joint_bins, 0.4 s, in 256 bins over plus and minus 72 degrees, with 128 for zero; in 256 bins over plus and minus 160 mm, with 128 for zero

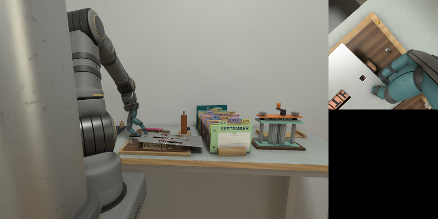R joints -39 12 -37 117 -5 54 -85, 394 -43 51, 1 -75 -67, 0 67 -75, 1, tips 13 31 104, 18 45 105, 3 45 105. Torso joints 441. Base. Camera -315 -226 292, 97 13 -18, 13 -99 -2

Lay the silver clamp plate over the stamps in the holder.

124 129 131 127 128 130 134 0 128 128 128 128 128 128 128 128 128 128 128 128 128
